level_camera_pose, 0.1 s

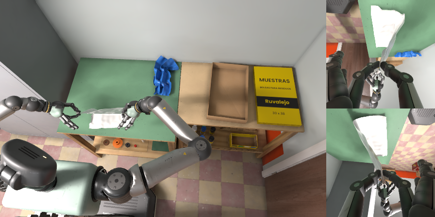R -295 1128 515, -70 70 13, -4 15 -99, 0, tips 0 -5 146, 23 88 140, 0 9 148, -23 88 140. L -568 1129 523, 71 70 8, 3 -15 99, 0, tips 0 8 145, 23 -88 140, 0 -7 149, -23 -89 140. Base. Camera 2150, -6 90 43, 100 6 0
R426782379430570513496515401000t500500500i500500500m500500500r500500500 L358782381571570508503485599000t500500500i500500500m500500500r500500500 B500500500

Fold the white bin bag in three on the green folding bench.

R425788371430569517497521402001t500507497m500490496 L357789372571569513503479598000t500494498m500512495r500501500
